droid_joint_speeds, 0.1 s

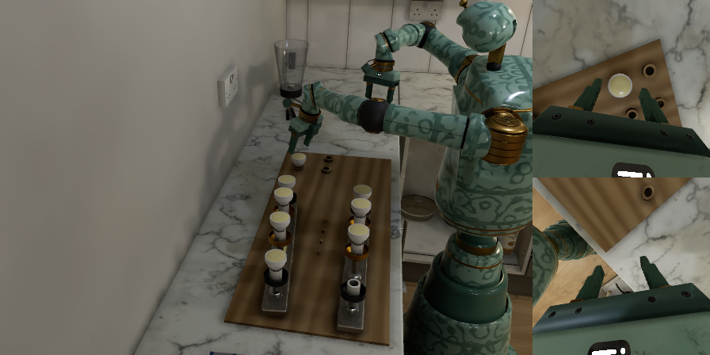R joints 113 65 -90 132 140 -110 40, 353 -240 1116, 5 9 -99, 89 -45 0, 64. L joints 99 -9 -104 47 117 -77 45, 599 -88 1010, 24 -16 -96, -56 -83 0, 67. Torso joints 360. Base. Camera 372 1489 1821, 18 -84 -51, -98 -20 -1

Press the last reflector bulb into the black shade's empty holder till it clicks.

[0.00, 0.00, 0.00, 0.01, 0.00, 0.00, 0.00, 0.41, -0.03, -0.03, 0.01, -0.06, 0.00, -0.02, -0.04, 0.39, 0.000, 0.000, 0.000, 0.00]
